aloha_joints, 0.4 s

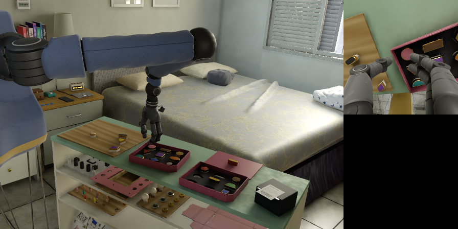R joints 100 44 -121 109 -60 0 -99, 711 -246 75, 2 9 -100, -30 -95 -9, 43, tips 0 -34 177, 15 32 178, -15 32 178. Torso joints 775. Base. Camera -597 -1172 798, 80 49 -35, 53 -84 5
[1.747, 0.767, -2.113, 1.910, -1.046, -0.001, -1.728, 0.28, 0.000, -0.034, 0.177, 0.015, 0.032, 0.178, -0.015, 0.032, 0.178, 0.775, 0.000, 0.000, 0.000]

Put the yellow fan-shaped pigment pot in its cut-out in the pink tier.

[1.766, 0.623, -2.133, 1.918, -1.061, 0.027, -2.033, 0.29, 0.000, -0.034, 0.177, 0.015, 0.033, 0.178, -0.015, 0.032, 0.178, 0.779, 0.000, 0.000, 0.000]
